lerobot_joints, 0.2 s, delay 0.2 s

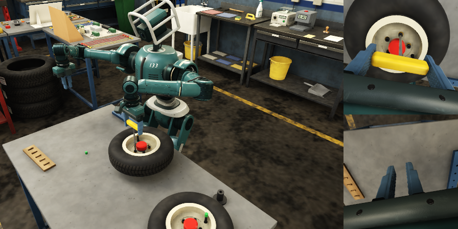R joints 93 64 -70 106 -82 111 135, 419 -322 243, 0 1 -100, -100 3 0, 20. L joints 113 50 -99 99 -75 95 -138, 464 244 230, 1 0 -100, -11 -99 0, 84. Torso joints 409. Base. Camera 1142 1002 922, -66 -53 -53, -63 78 1
{"right_j1.pos": 93.3, "right_j2.pos": 64.1, "right_j3.pos": -70.5, "right_j4.pos": 105.5, "right_j5.pos": -81.9, "right_j6.pos": 110.8, "right_j7.pos": 134.8, "right_grip.pos": 18, "left_j1.pos": 112.6, "left_j2.pos": 50.1, "left_j3.pos": -99.5, "left_j4.pos": 98.8, "left_j5.pos": -74.9, "left_j6.pos": 95.2, "left_j7.pos": -138.1, "left_grip.pos": 77, "t1.pos": 409.2, "forward.pos": 0.0, "left.pos": 0.0, "turn_left.pos": 0.0}

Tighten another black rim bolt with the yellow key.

{"right_j1.pos": 93.3, "right_j2.pos": 64.2, "right_j3.pos": -70.5, "right_j4.pos": 105.6, "right_j5.pos": -82.0, "right_j6.pos": 110.7, "right_j7.pos": 134.8, "right_grip.pos": 18, "left_j1.pos": 117.8, "left_j2.pos": 49.7, "left_j3.pos": -100.8, "left_j4.pos": 97.5, "left_j5.pos": -71.1, "left_j6.pos": 98.0, "left_j7.pos": -108.5, "left_grip.pos": 68, "t1.pos": 409.7, "forward.pos": -0.1, "left.pos": 0.0, "turn_left.pos": 0.0}
